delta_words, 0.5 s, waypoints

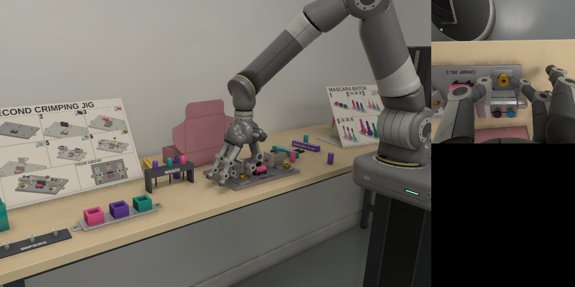R 88 383 1039, 0 100 0, -85 0 -52, 22, tips 0 -23 176, 30 95 176, 0 22 178, -30 104 173. Base. Camera 1283, 0 27 96, 100 0 0

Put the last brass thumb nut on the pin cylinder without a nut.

R right 1 down 3 tipaway 0 close 15t500508497i500500500m500487496r500504497 B500500500
